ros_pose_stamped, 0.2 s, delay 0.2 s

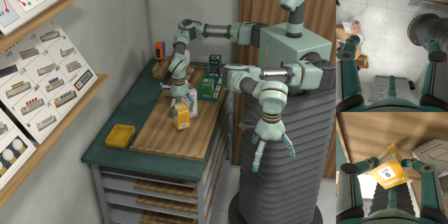R 474 -233 149, 0 0 -100, -85 -52 0, 63, tips 0 -43 146, 28 16 146, -37 22 146. L 424 439 357, 0 0 -100, 0 -100 0, 142, tips 0 82 147, 71 -41 147, -71 -41 147. Base. Camera 1047 1276 1241, -26 -78 -57, -93 36 -6
right_pose: {position: {x: 0.4738, y: -0.2334, z: 0.1493}, orientation: {x: 0.872, y: -0.490, z: 0.001, w: 0.002}}
right_gripper: {position: 0.0628}
right_thumb: {thumb_x: 0.0000, thumb_y: -0.0426, thumb_z: 0.1463}
right_index: {index_x: 0.0281, index_y: 0.0161, index_z: 0.1457}
right_middle: {middle_x: -0.0370, middle_y: 0.0223, middle_z: 0.1460}
left_pose: {position: {x: 0.4241, y: 0.4386, z: 0.3565}, orientation: {x: 1.000, y: 0.000, z: -0.001, w: 0.000}}
left_gripper: {position: 0.1421}
left_thumb: {thumb_x: 0.0000, thumb_y: 0.0820, thumb_z: 0.1466}
left_index: {index_x: 0.0711, index_y: -0.0410, index_z: 0.1465}
left_middle: {middle_x: -0.0711, middle_y: -0.0410, middle_z: 0.1465}
base: {forward: 0.0000, left: 0.0000, turn_left: 0.000}

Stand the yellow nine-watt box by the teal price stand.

right_pose: {position: {x: 0.4576, y: -0.2482, z: 0.2770}, orientation: {x: 0.863, y: -0.505, z: 0.003, w: 0.000}}
right_gripper: {position: 0.0482}
right_thumb: {thumb_x: 0.0000, thumb_y: -0.0353, thumb_z: 0.1445}
right_index: {index_x: 0.0202, index_y: 0.0113, index_z: 0.1431}
right_middle: {middle_x: -0.0277, middle_y: 0.0157, middle_z: 0.1440}
left_pose: {position: {x: 0.4237, y: 0.4388, z: 0.3566}, orientation: {x: 1.000, y: 0.000, z: -0.001, w: 0.000}}
base: {forward: -0.0001, left: -0.0001, turn_left: 0.000}
